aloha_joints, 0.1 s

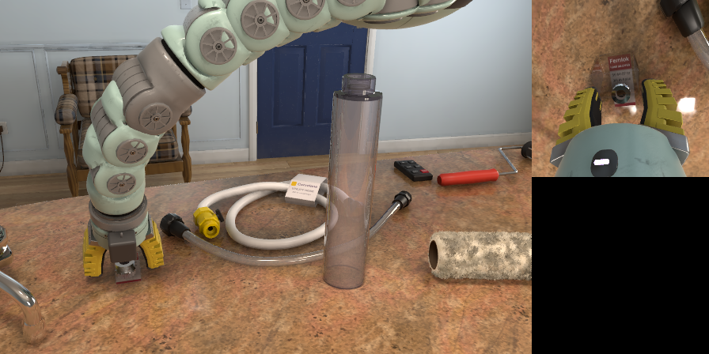R joints 63 27 14 -8 -24 -17 -81, 195 -436 24, -38 -4 -92, -10 100 -1, 54. Torso joints 778. Camera 839 -372 403, -91 19 -38, 20 98 1
[1.101, 0.468, 0.245, -0.135, -0.414, -0.292, -1.413, 0.62, 0.778]

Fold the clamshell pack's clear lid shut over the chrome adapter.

[1.093, 0.466, 0.249, -0.136, -0.417, -0.288, -1.407, 0.60, 0.778]
